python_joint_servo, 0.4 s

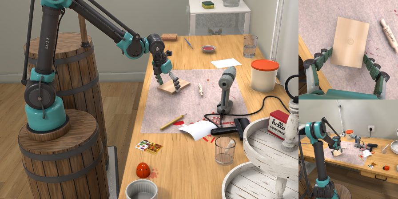R joints -95 18 134 11 74 -34, 110 546 19, -20 26 -94, 79 61 0, 99. Camera 1540 304 733, -88 9 -47, 12 99 -5
arm.servo_j([-1.665, 0.311, 2.339, 0.184, 1.283, -0.591])
arm.gripper.move(0.099)

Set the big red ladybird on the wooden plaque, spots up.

arm.servo_j([-1.664, 0.311, 2.339, 0.184, 1.284, -0.591])
arm.gripper.move(0.113)
